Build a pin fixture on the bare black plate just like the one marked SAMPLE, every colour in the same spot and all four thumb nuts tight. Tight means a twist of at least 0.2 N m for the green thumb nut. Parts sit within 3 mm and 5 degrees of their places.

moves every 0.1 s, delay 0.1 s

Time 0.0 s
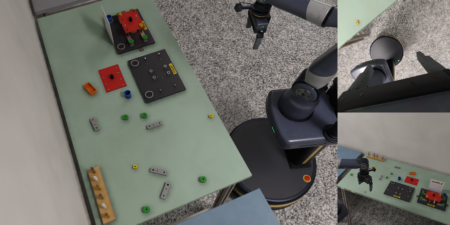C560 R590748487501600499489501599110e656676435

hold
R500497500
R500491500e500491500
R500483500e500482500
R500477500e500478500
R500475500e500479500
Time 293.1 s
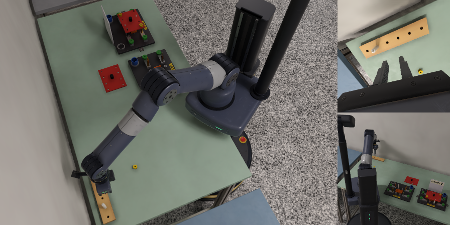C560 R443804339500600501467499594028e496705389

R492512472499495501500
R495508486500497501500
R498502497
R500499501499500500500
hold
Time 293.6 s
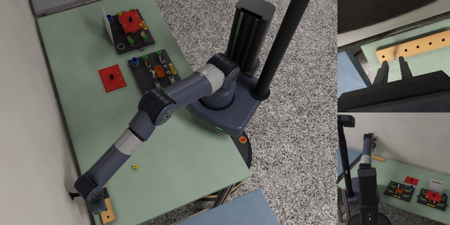C560 R440808328500600501461499592028e495715384

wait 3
R501499501
hold
R501499501
hold
R501499501
hold
R501505501
R502517502500500499500
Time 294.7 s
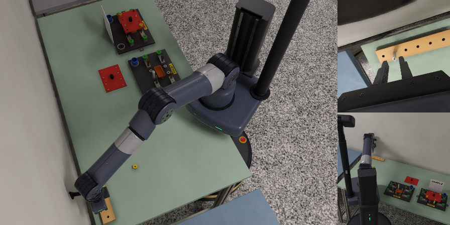C560 R441808329500600500461500592028e495714384

R502523503500500499492
R501522502
R501515501
hold
hold
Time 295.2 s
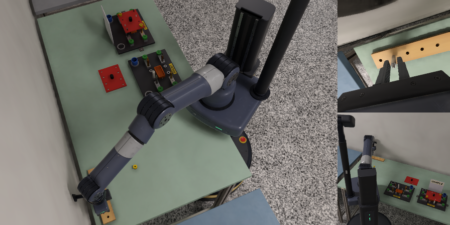C560 R441818329501600500461500592020e494720383

R500499501500500500488
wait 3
R501499501500500500496
R501499501500500500504
hold
hold
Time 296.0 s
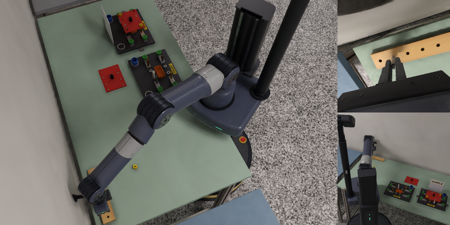C560 R441818329501600500461500592011e494720383

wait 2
R500494501
R500487501
R501478502
R502473506500501500500
R505468518500503500500
R509469532500505500500
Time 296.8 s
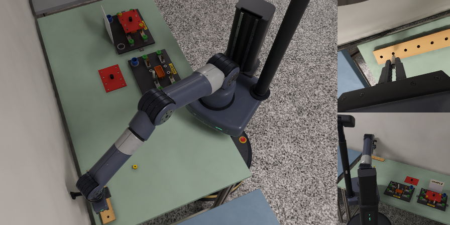C560 R442808331501600500462500593011e496709387

R511478543500507500500
R513488549500508500500
R514494551500508500500
R514496551500508500500
R513497550500509500500
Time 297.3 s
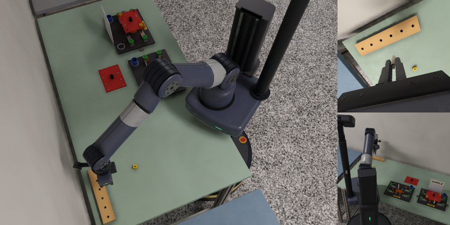C560 R447800353500600499474501597011e500691398

R514496551501509499500
R514496551501508499500
R514496551500508500500
R514496551500509500500
R514496551501509500500
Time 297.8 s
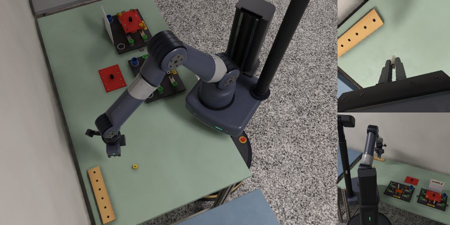C560 R454798384500600499492501600011e505676416

R513497551501508500500
R513497551501508500500
R514496550501508500500
R514496551500509500500
R514496550500509500500
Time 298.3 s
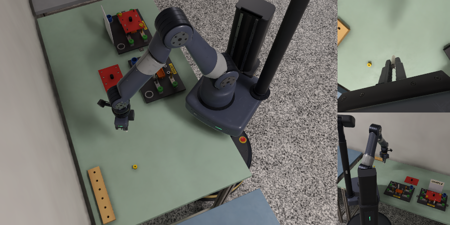C560 R461796411500600499508501600011e510669430

R514497550501508500500
R515497549501508500500
R516496550501508500500
R517496549501508500500
R518497549501508500500
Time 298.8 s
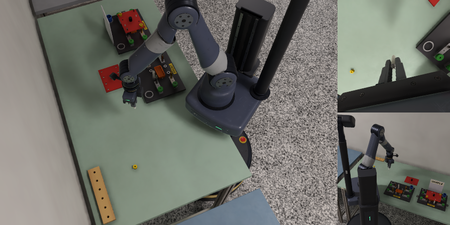C560 R468794439500600499524501597011e517664444

R519497548501508500500
R520497548501509499500
R520496548501509499500
R522497547501508500500
R523497547501508500500
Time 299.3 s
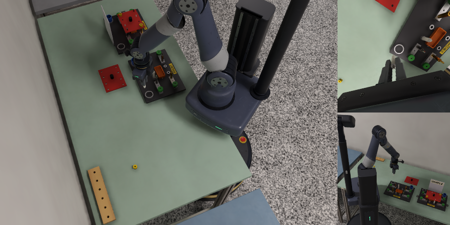C560 R477793463500600499538501592011e522662453

R524496547501508500500
R525496546501508499500
R526497546501508499500
R525498544501507500500
R524501542501507500500
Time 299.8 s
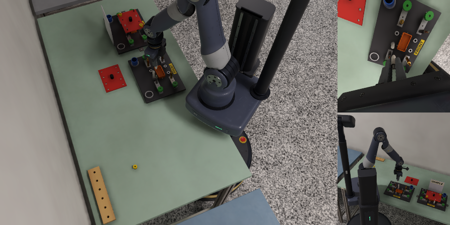C560 R491791491499600499553501585011e531662464

R520511536501506499500
R514522527501505499500
R507528516
R503530507
R501530502
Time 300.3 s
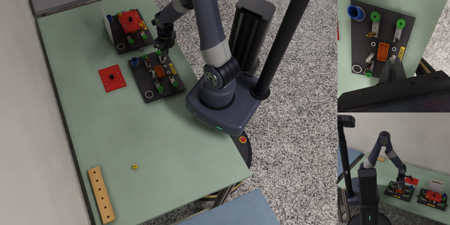C560 R499799506500600500560500580011e528666475

R500527500
R500516500
hold
R500499499
hold
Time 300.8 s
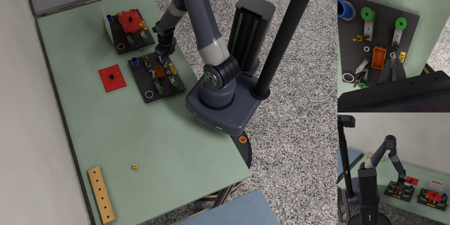C560 R500810507500600500560500580011e521672483

hold
hold
R499500499
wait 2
R500500499
hold
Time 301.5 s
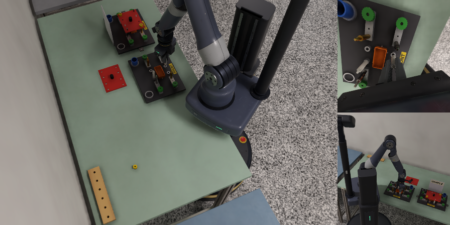C560 R499810506500600500560500580011e521672483

hold
R499501500
R499503500499500500500
R499505499
R500507499
hold
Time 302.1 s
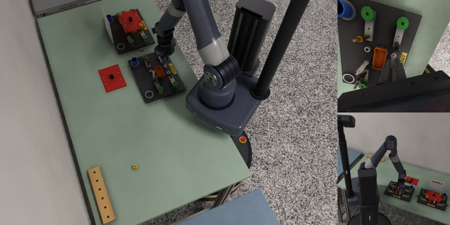C560 R499812506500600499560501580011e520673484

hold
hold
R500502500
R500504500
R500505500
R500504499
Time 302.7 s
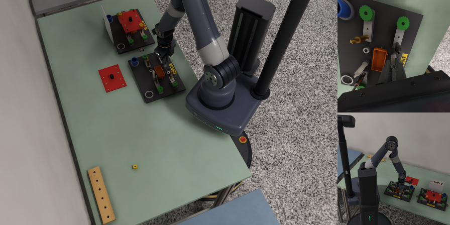C560 R499814506500600499560500580011e519675486

hold
R500500499500500500511
hold
hold
hold
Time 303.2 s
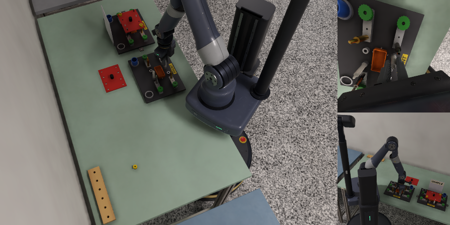C560 R499814506500600499560500580021e518675486

hold
hold
R500486500
R499471499
R492462497500497500500
R482464495500492500503
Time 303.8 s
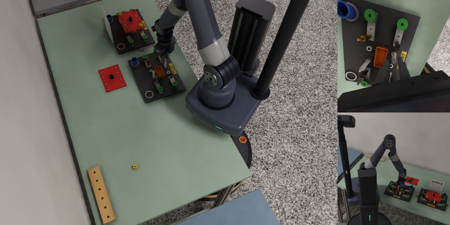C560 R498806506500600499560501580022e522671482

R468477493500486500500
R458493491500481500503
R456503491500480499500
R459506492500482500500
R462507492500483501500
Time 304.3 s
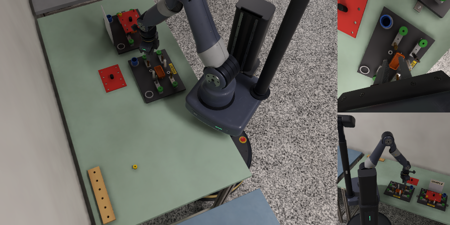C560 R479799502501600500533500594026e518669474

R462508492500483501503
R462508492500484500500
R462508493500484500500
R462507493500483501500
R462507492500483501503
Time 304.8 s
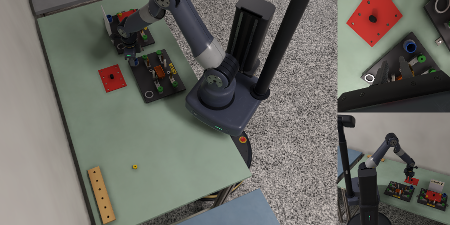C560 R458804498501600500502500600029e505677473

R462507492500483501500
R462509492500483500500
R461513492500483500500
R464517493500484501500
R475522495500489501500
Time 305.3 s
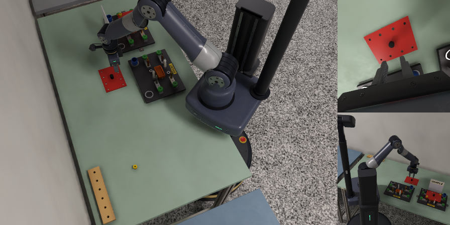C560 R437810493501600500469501595032e492687472

R486524497501494501500
R495515498
R499504499500499501500
hold
hold
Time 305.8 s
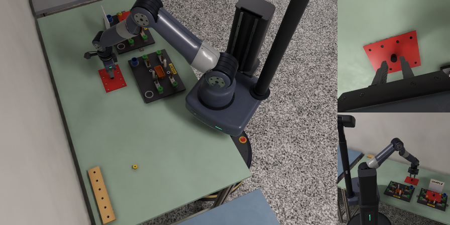C560 R431818492500600500461500592032e485696472

hold
hold
R501499500
R502499500
hold
R501499499
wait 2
R501510499500501499500
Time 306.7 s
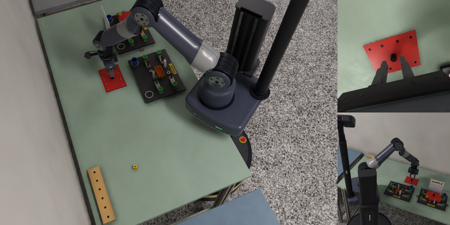C560 R431817492499600500461500592032e486695472

R501520499499501499494
R501521499
R501516500500500500500
R501509500
hold
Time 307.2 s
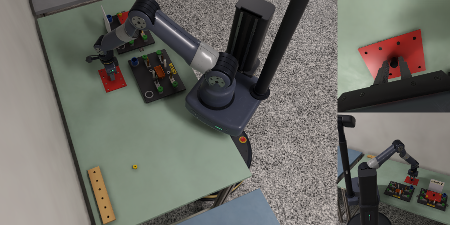C560 R432826492501600499462501592026e482701473

hold
R501499499500500500483
hold
hold
R500499500
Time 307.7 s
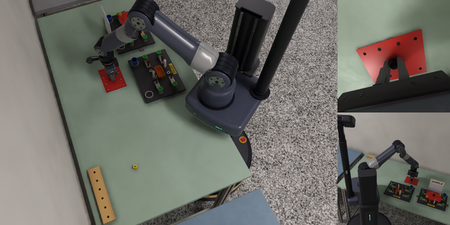C560 R432827491501600499462501592018e482702473

hold
hold
hold
R503483500
R508466500
R518458501
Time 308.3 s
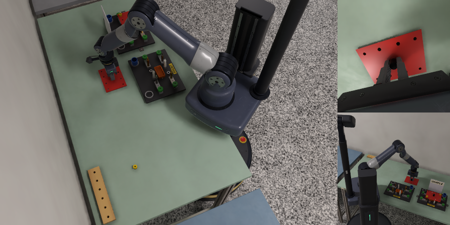C560 R432824492501600499462501592017e483700473

R528459501
R538466502
R546473503
R550479503
R550481503
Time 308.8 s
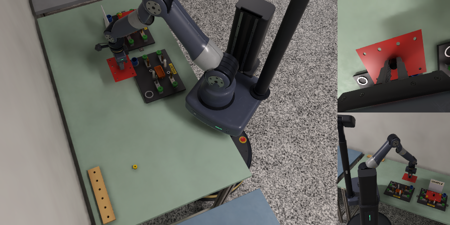C560 R448805493500600499462501592017e499681471

R550482503501500500500
R550482503
R550482503
R550484503
R546496503
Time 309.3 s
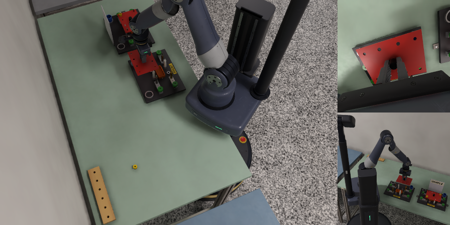C560 R476794496499600500462500592017e519667469

R537509503
R522520502500499499500
R510525500
R503517500
hold
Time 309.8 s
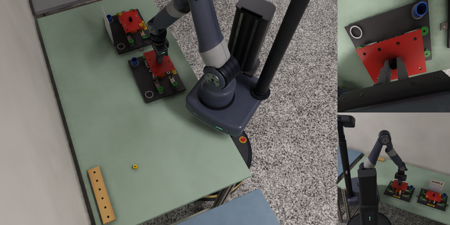C560 R492800497500600500461500592017e523666472

R500500499
hold
hold
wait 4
R500501500500501500500
R500503501
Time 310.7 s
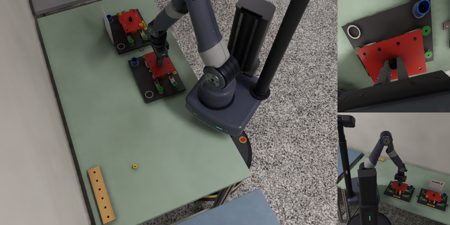C560 R492802497500600500461500592017e522667473

R500505501499501500500
R500506500
R500505499500500500500
hold
hold
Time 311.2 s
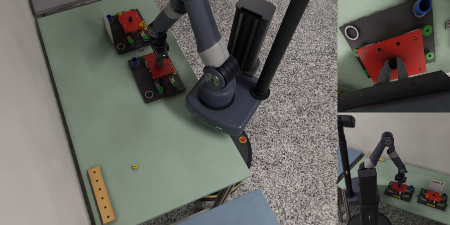C560 R492804498500600499462501593017e520669475

hold
R500502500
R500506500
R500507499
R500507499
R500506499
